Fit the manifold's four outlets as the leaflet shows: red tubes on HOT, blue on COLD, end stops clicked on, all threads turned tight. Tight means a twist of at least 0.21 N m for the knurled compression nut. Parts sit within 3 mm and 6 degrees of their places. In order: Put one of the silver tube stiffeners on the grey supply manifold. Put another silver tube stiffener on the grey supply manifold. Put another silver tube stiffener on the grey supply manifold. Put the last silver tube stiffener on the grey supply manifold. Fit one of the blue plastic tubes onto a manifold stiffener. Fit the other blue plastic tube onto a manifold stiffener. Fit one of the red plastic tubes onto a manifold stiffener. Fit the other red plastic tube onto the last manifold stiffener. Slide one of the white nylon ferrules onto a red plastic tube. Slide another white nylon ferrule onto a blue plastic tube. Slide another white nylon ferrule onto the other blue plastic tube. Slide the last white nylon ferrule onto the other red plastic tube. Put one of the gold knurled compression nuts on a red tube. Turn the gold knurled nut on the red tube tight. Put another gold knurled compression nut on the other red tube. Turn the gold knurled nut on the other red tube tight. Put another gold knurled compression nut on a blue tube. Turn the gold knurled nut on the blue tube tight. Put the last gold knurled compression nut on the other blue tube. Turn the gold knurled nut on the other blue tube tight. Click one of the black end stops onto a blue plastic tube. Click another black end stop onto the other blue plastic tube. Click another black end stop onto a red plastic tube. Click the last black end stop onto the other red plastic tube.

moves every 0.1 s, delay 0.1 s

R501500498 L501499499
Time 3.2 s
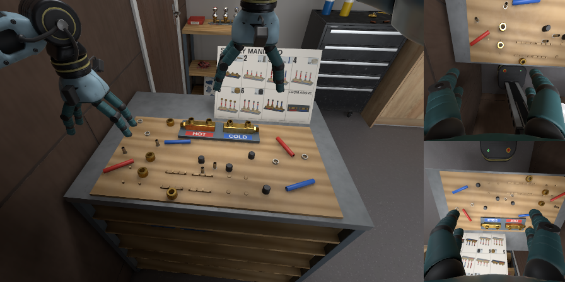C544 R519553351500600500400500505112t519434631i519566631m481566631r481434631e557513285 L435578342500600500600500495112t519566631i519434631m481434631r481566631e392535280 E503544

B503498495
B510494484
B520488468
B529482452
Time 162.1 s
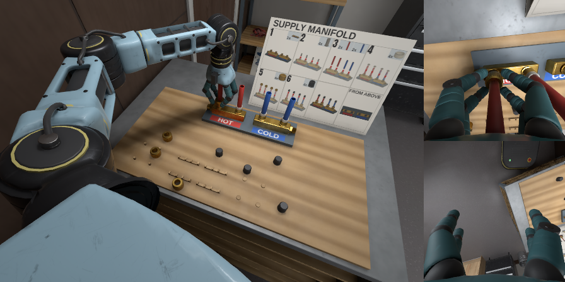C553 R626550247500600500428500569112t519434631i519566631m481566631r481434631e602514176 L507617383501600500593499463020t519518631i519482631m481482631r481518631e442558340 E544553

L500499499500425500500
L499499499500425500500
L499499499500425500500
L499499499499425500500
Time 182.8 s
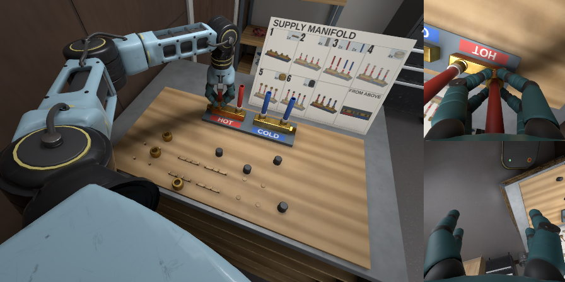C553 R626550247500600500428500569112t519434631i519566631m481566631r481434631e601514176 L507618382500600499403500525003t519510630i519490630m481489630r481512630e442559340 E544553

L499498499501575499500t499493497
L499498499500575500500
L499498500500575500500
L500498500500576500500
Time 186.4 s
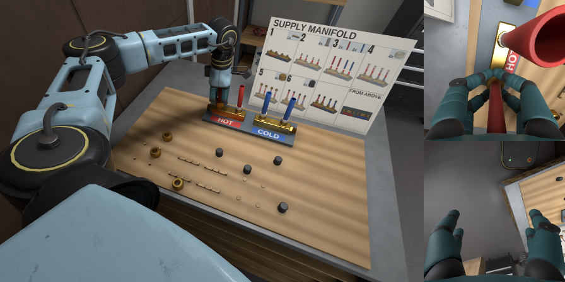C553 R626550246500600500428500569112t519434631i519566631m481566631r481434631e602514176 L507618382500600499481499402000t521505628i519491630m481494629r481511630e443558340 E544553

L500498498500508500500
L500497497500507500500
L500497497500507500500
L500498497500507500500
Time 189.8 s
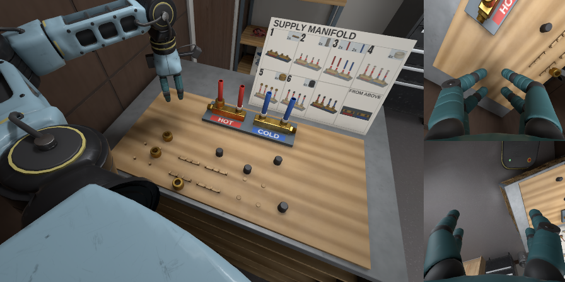C553 R626550247500600500428500569112t519434631i519566631m481566631r481434631e602514177 L469601369500600500529500404023t518519631i519480631m481480631r481520631e409548321 E544553

L455545482500479500500
L460541484500484500500
L469533487500490500500
L478525490
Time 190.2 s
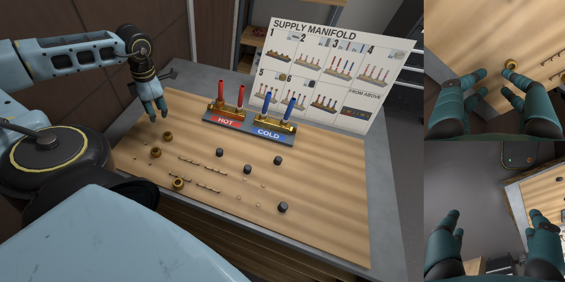C553 R626550247500600500428500569112t519434631i519566631m481566631r481434631e602514177 L453618363500600500553500415023t518519631i519480631m481480631r481520631e401546308 E544553

L487515494500498500500
hold
hold
hold
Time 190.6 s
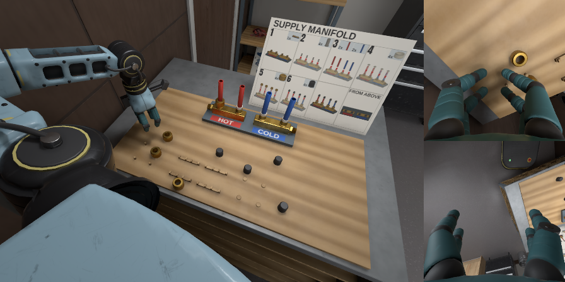C553 R626550247500600500428500569112t519434631i519566631m481566631r481434631e602514177 L449623361500600500555500417023t518519631i519480631m481480631r481520631e400546307 E544553

hold
B502496500
B506485500
B511471500
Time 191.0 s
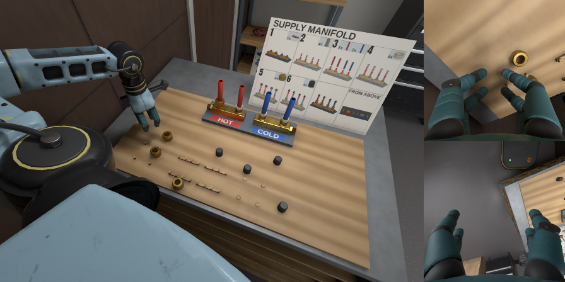C553 R626549247500600500428501569112t519434631i519566631m481566631r481434631e604514176 L450623361500600500555500417023t518519631i519480631m481480631r481520631e402546306 E544553

B513464500
B512468500
B507482500
hold
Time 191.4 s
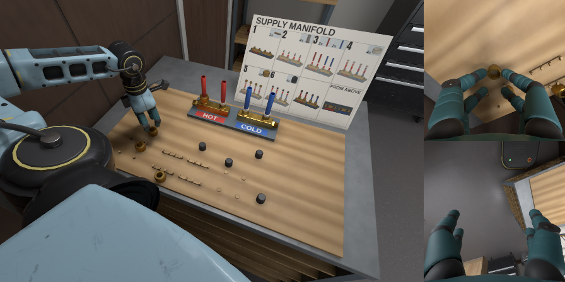C553 R626551247499600500428499569112t519434631i519566631m481566631r481434631e598515178 L448622362499600501555501417023t518519631i519480631m481480631r481520631e396546308 E544553

hold
hold
hold
hold
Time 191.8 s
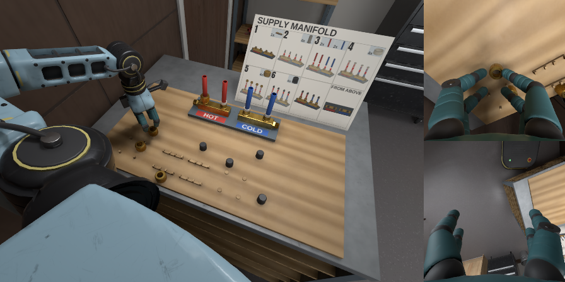C553 R626549247500600500428501569112t519434631i519566631m481566631r481434631e604514176 L449623361500600500555500417023t518519631i519480631m481480631r481520631e402546306 E544553

hold
hold
hold
hold
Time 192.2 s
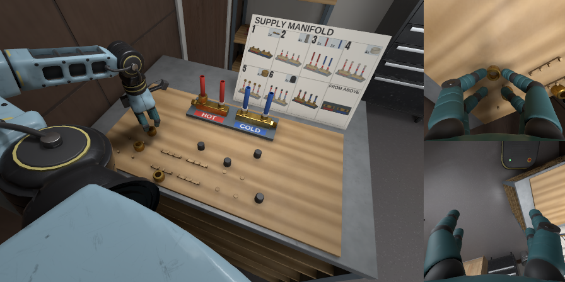C553 R626550247500600500428500569112t519434631i519566631m481566631r481434631e601514177 L449622362500600500555501417023t518519631i519480631m481480631r481520631e399546307 E544553

hold
hold
L501506499
L501513499
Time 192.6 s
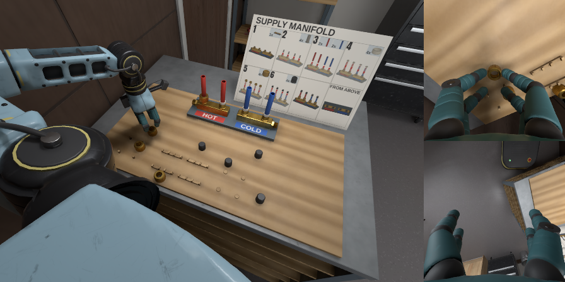C553 R626550247500600500428500569112t519434631i519566631m481566631r481434631e602514177 L449623362500600500555500417023t518519631i519480631m481480631r481520631e400546307 E544553

L500519499
L500521499
L500518499
L500513499
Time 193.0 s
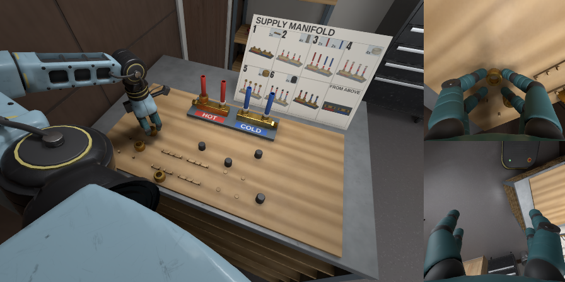C553 R626550247500600500428500569112t519434631i519566631m481566631r481434631e602514177 L449629362500600500555500417023t518519631i519480631m481480631r481520631e401546309 E544553

L500507499
L500503499
hold
hold
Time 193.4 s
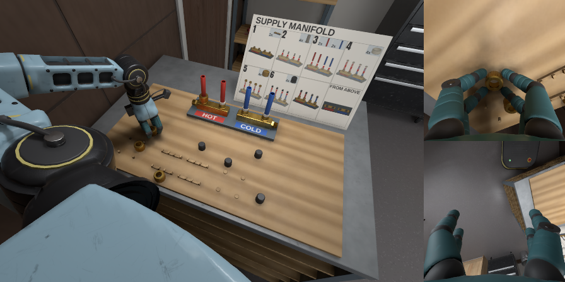C553 R626550247500600500428500569112t519434631i519566631m481566631r481434631e602514177 L449631362500600500555500417023t518519631i519480631m481480631r481520631e401546309 E544553

hold
Lt500495500i500504500m500505500r500495500
hold
Lt500495500i500504500m500505500r500495500
Lt500495500i500504500m500505500r500495500
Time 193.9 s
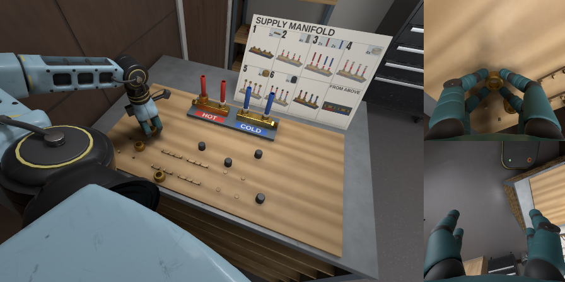C553 R626550247500600500428500569112t519434631i519566631m481566631r481434631e602514177 L449631362500600500555500417015t518515631i519484631m481485631r481515631e401546309 E544553

Lt500495500i500504500m500505500r500495500
Lt500495500i500504500m500501500r500498500
Lt500500499i500505500r500501500
Li500505500
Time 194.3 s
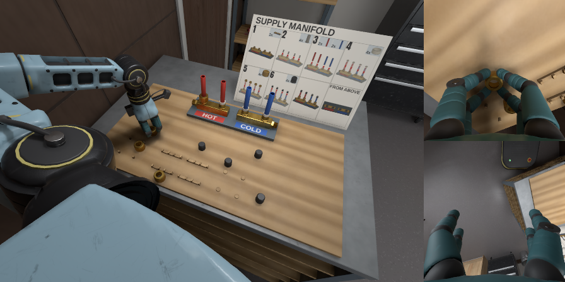C553 R626550247500600500428500569112t519434631i519566631m481566631r481434631e602514177 L449631362500600500555500417008t518511632i519486631m481486632r481513631e401546309 E544553

Li500506500
L500498499i500506500
L503491499t500500501i500506500
L507483501500499500500t500499500i500504498m500503499r500496499
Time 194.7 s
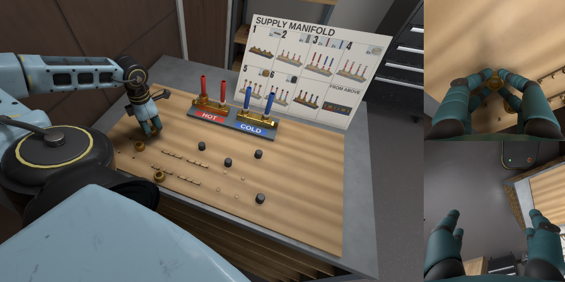C553 R626550247500600500428500569112t519434631i519566631m481566631r481434631e602514177 L449631362500600500555500417007t518513631i519490632m481486631r481515632e401546309 E544553

L515478503500495500500t500495498i500508496m500509497r500490497
L522476505500490500500t500491496i500513493m500513495r500485494
L526476506500485500500t500494497i500511494m500509496r500489495
L527477507500480500500t500494498i500511495m500509497r500489496
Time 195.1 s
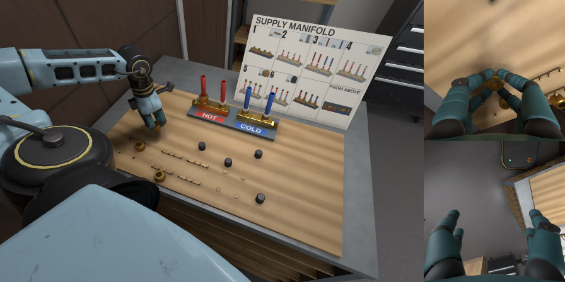C553 R626550247500600500428500569112t519434631i519566631m481566631r481434631e602514177 L455624363500600500562500422003t519511630i519492631m481490630r481512631e403547312 E544553

L526479507500477500500t500494498i500512495m500510496r500489496
L526479506500475500500t500493498i500513494m500511495r500487495
L525480506500474499500t500492497i500515493m500512495r500485494
L525480505500474499500
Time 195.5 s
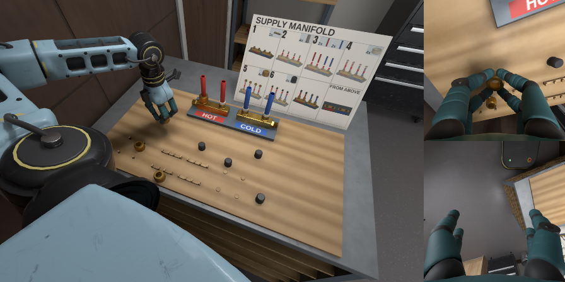C553 R626550247500600500428500569112t519434631i519566631m481566631r481434631e602514177 L462618365499600500578500437002t519510630i519492631m481490630r481512631e405548315 E544553

L525480506500474500500m500513495
L525480506500474500500
L525481506500474500500
L525481506500474500500
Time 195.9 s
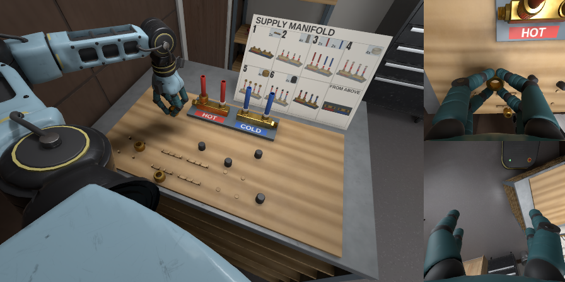C553 R626550247500600500428500569112t519434631i519566631m481566631r481434631e602514177 L471611368500600500594500466001t519510630i519493631m481491630r481512631e410549322 E544553

L525481505500474500500
L525480505500474500500
L525480506500474500500
L525480506500474500500
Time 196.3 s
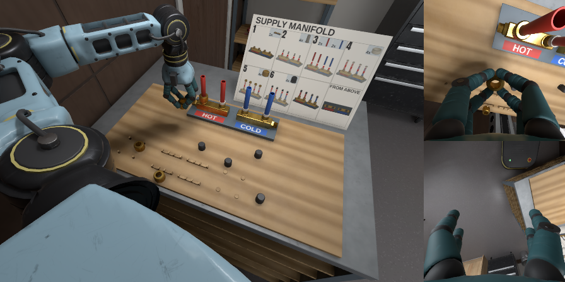C553 R626550247500600500428500569112t519434631i519566631m481566631r481434631e602514177 L479605370500600500600500494001t519510630i519493631m481491630r481512631e416551327 E544553

L525481506501474500500
L525481505501474500500
L526481506501474500500
L526481506500474500500t499493497m501512494r501485493e524499516
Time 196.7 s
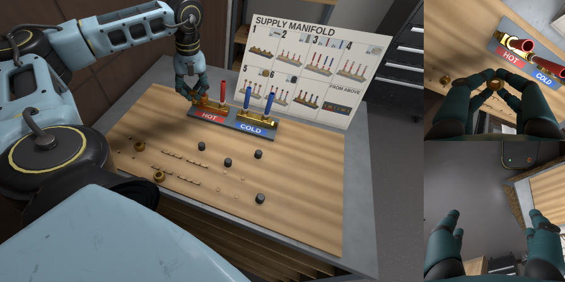C553 R626550247500600500428500569112t519434631i519566631m481566631r481434631e602514176 L487599372500600500597500522001t519510630i519493631m481491630r481512631e422551332 E544553

L526482506500474500500e525497515
L525482506500474500500
L526482506500475500500
L526482506500475500500
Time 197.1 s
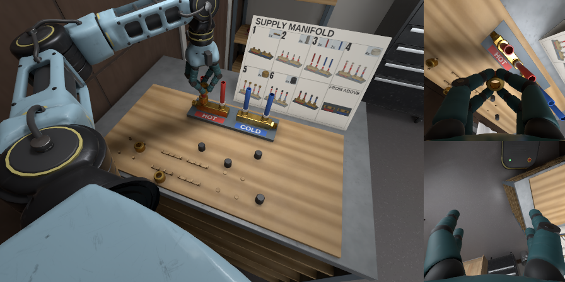C553 R626551247500600500428500569112t519434631i519566631m481566631r481434631e602515176 L494596374500600500589501546001t519510630i519493631m481491630r481512631e428552335 E544553

L526482506501475500500
L527483506501475500500
L528483506501478500500
L529485506500482500500
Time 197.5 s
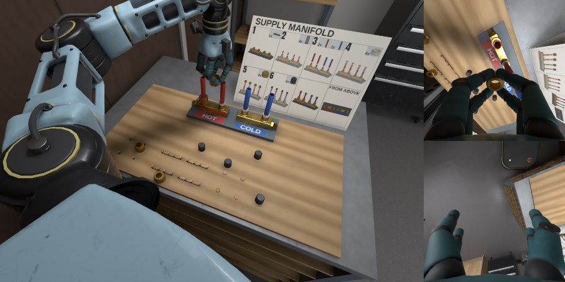C553 R626551247500600500428500569112t519434631i519566631m481566631r481434631e602515176 L503590377499600500573501568001t519510630i519493631m481491630r481512631e437551339 E544553

L527490506500488499500
Re499500502 L522495505501493499500e523495505
L514499503i501514494m501512494r501485493
L507500501501498500500
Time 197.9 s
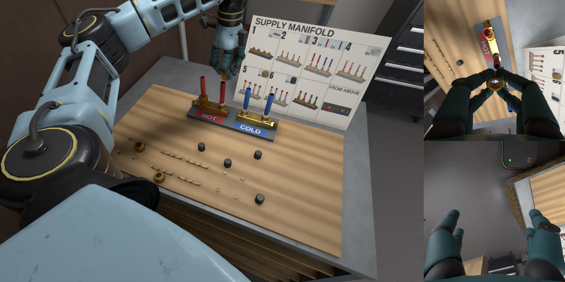C553 R626551247500600500428500569112t519434631i519566631m481566631r481434631e601514176 L511587379500600499563501578001t519510630i519493631m481491630r481512631e446550342 E544553

L502499499
hold
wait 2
L495502502i501514493m501512494r501485493
L490504505i501514493m501512494r501485493
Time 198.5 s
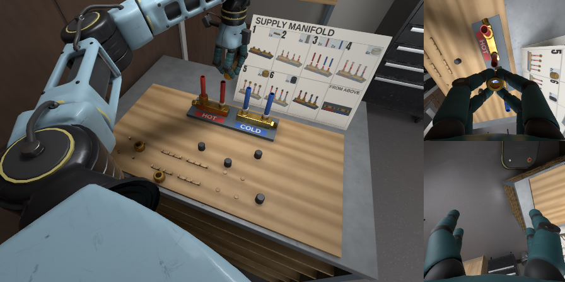C553 R626550247500600500428500569112t519434631i519566631m481566631r481434631e601514176 L512587379500600500562500578001t519510630i519493631m481491630r481512631e447549342 E544553

L487506507i501514493m501512494r501485493
L488507507i501513493m501512494r501485493
L492509504i501513493m501512494r501485493
L495511502i501513494m501512494r501485493
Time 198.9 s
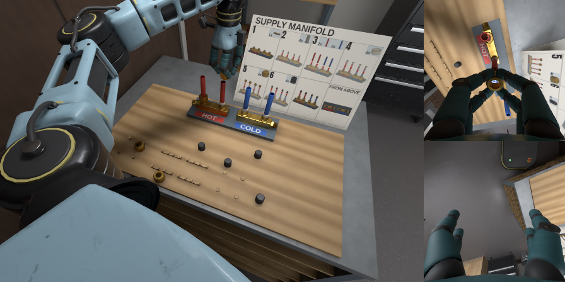C553 R626550247500600500428500569112t519434631i519566631m481566631r481434631e601514176 L509589381500600500562500578001t519510630i519493631m481491630r481512631e445550342 E544553

L498512500t499496498i502509496m501508496r501489495
L499511499i502509496m502508496r502489495
L499511499t499496499i502510496m502509497r502489496
L499511499i502510496m502509497r502489496
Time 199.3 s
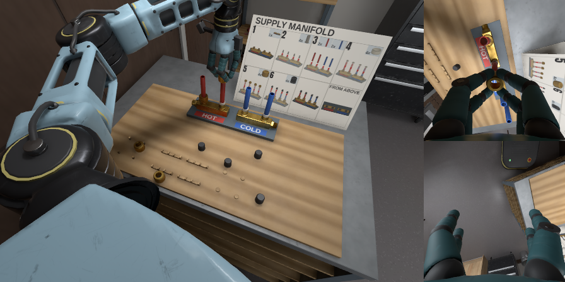C553 R626550247500600500428500569112t519434631i519566631m481566631r481434631e601514176 L508593382500600500562500578002t519511630i519492631m481490630r481512631e444551341 E544553

L499511499i502510496m502509497r502489496
L500511499i502510496m502509496r502489495
L500509498i502510496m502509496r502489495
L500508498i502510496m502509496r502488495
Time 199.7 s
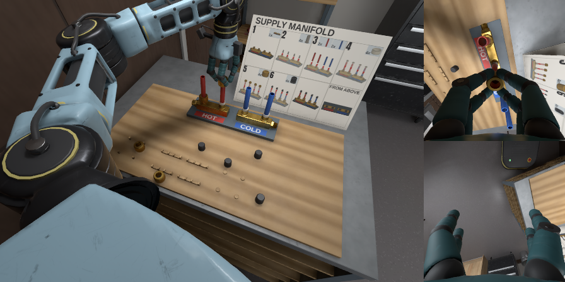C553 R626550247500600500428500569112t519434631i519566631m481566631r481434631e601514176 L508597382500600500562500578002t519511631i519492631m481491631r481512631e444552341 E544553

L499508499i502510496m502509496r502489495
L499510499i502510495m502509496r502489495
L499516499i502510495m502509496r502489495
L499522499i502510495m502509496r502489495
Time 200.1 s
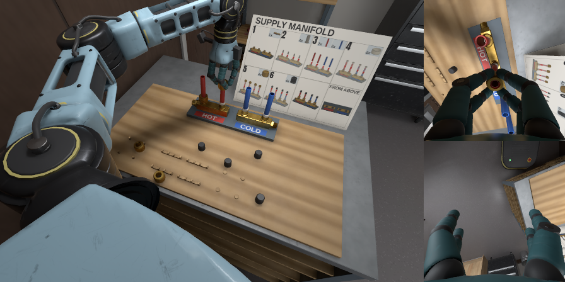C553 R626550247500600500428500569112t519434631i519566631m481566631r481434631e601514176 L508600382500600500562500578002t519511631i519492631m481491631r481512631e444553341 E544553

L500528499i502509496m502509496r502489495
L499530499i502509496m502509496r502489495
L500531499t499494498i502511495m502510495r502487495
L499530499t499493497i502512494m502512494r502486494
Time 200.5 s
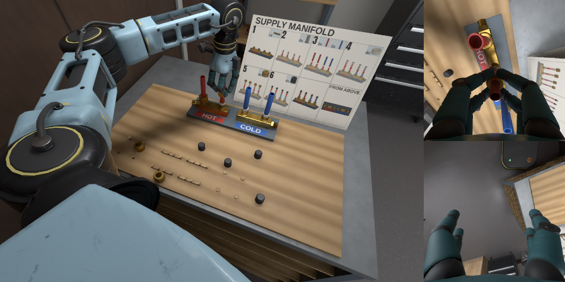C553 R626550247500600500428500569112t519434631i519566631m481566631r481434631e601514176 L508609382499600500562501578002t519511631i519492631m481491630r481512631e443556341 E544553

L499524499t499492497i502514494m502513494r502484493
L499516499i502514494m502513494r502484493
L499509498i502514494m502513494r502484493
L500505498t499496498i502509495m502508496r502489495
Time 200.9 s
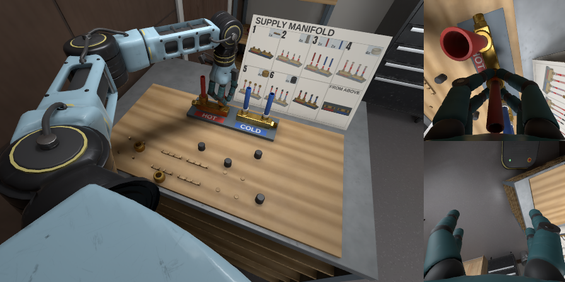C553 R626550247500600500428500569112t519434631i519566631m481566631r481434631e601514176 L508616382500600500562500578001t519510631i519493631m481491630r481512631e444558341 E544553

Li502509495m502508496r502489495
Li502509496m502508496r502489495
Li502510496m502509496r502489495
Li502509496m502509496r502489495
Li502510496m502509496r502489495
Li502510496m502509496r502489495
L499500499500504500500i502510496m502509496r502489495
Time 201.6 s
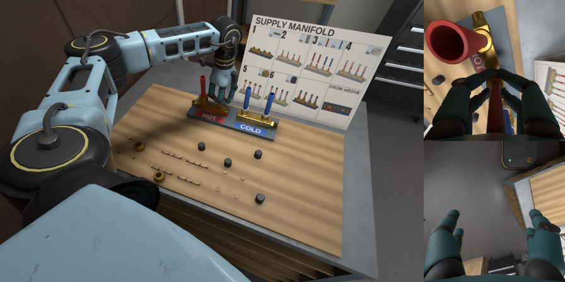C553 R626550247500600500428500569112t519434631i519566631m481566631r481434631e601514176 L508617382500600500562500578002t519511630i519492631m481491630r481512630e444558341 E544553

L499500499500523500500i502510496m502509496r502489495
L499500499500545500500i502510496m502509496r502489495
L499500499500563500500i502509496m502509497r502489496
L500500499500572499500t499494498i502511495m502510496r502487495
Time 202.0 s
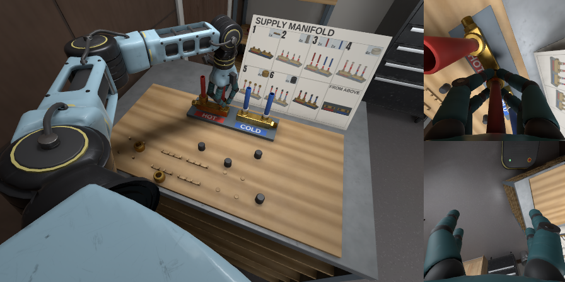C553 R626550247500600500428500569112t519434631i519566631m481566631r481434631e601514176 L508617382499600500586500551002t519511630i519492631m481491630r481512630e444558341 E544553

L500500499500575499500i502512494m502511495r502486494
L500500499500576499500t499493497i502514493m502512494r502484493e502498501
L500500498500576500500i502513494m502513494r502484493
L500499498500576500500i502513494m502512494r502484493
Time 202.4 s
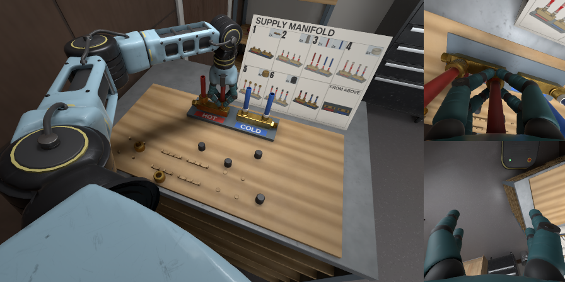C553 R626550247500600500428500569112t519434631i519566631m481566631r481434631e601514176 L508617382500600500596500471001t519510630i519493631m481491630r481512630e444557341 E544553

L500499498500576500500i502513494m502512494r502485493
L499499498500576500500i502513494m502512494r502485493
L499499498500575500500i502513494m502513494r502485493
L499500498500575500500i502513494m502513494r502485493
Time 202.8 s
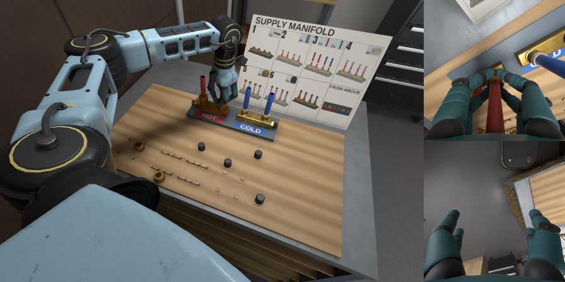C553 R626550246500600500428500569112t519434631i519566631m481566631r481434631e601514176 L508617382500600500544500410001t519510630i519493631m481491630r481511630e444557341 E544553

L499500498500576500500i502513494m502513494r502485493
L499500498499576500500i502513494m502513494r502485493
L499499498499576500500i502513494m502513494r502485493e503497501
L498499498499572500500i502513494m502513494r502485493
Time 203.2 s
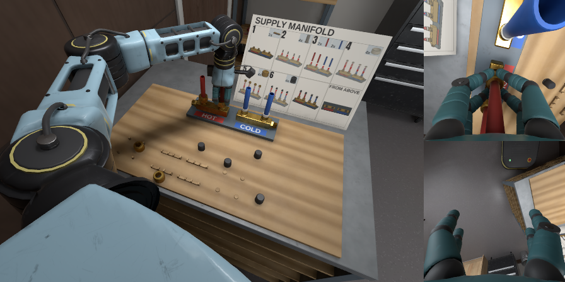C553 R626550246500600500428500569112t519434631i519566631m481566631r481434631e601514176 L509617382500600500464500407001t519510630i519492631m481491630r481511630e444557341 E544553

L498499498500553500500i502513494m502513494r502485493
Li502513494m502513494r502485493
Li502513494m502513494r502485493
Li502513494m502513494r502485493
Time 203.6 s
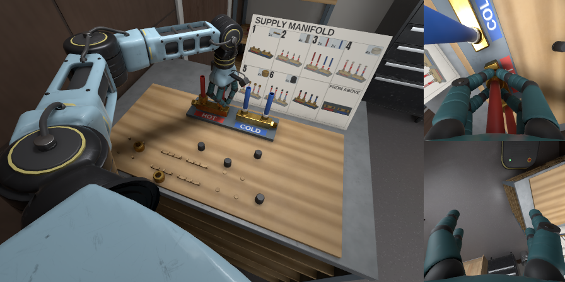C553 R626550246500600500428500569112t519434631i519566631m481566631r481434631e601514176 L509617382500600500427500432001t519510630i519492631m481491630r481511630e443557341 E544553

Li502513494m502513494r502485493
Li502513494m502513494r502485493
L499499499500500500500t499494498i502513494m502513494r502485493
Li502513494m502513494r502485493
Li502513494m502513494r502485493
Li502513494m502513494r502485493
L499499499500500500500i502513494m502513494r502485493
Li502513494m502513494r502485493
Li503513494m502513494r502485493
Li503513494m502513494r502485493
Li502513494m502512494r502486493
